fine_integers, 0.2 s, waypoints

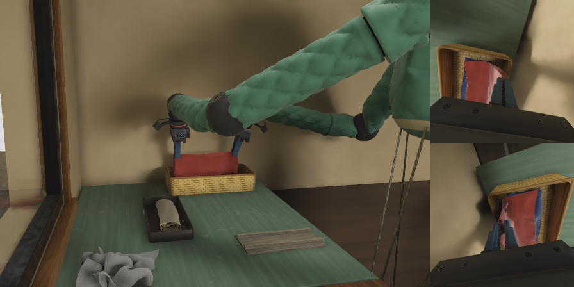R 761 -299 130, 33 -6 -94, -57 78 -26, 11. L 945 -153 131, 16 -21 -96, 60 -75 27, 2. Base. Camera 141 1219 467, 41 -89 -18, -91 -42 1
76059,-29903,12970,-9245,26757,-2452,1051,94490,-15349,13062,27238,9504,1276,249,0,0,0

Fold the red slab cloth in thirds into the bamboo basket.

75527,-29179,12697,-9272,26861,-2322,806,93889,-14670,12771,27331,9548,1140,363,-3,-2,-3
